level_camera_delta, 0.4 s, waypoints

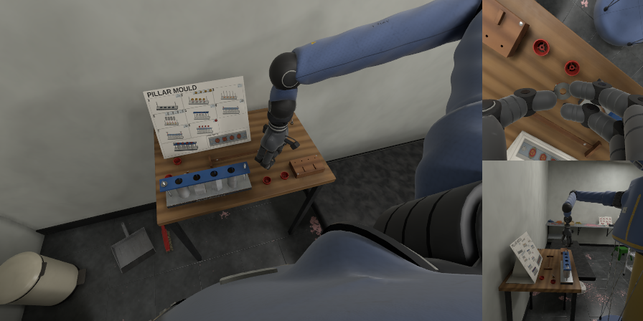R 112 651 483, -1 100 2, -67 1 -74, 9, tips 0 -19 159, 15 17 161, -15 8 159. Head -22 53. Camera 782, 0 81 59, 100 0 0

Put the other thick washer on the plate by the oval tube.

R426482481500430499491t500502499i500494497m500500501
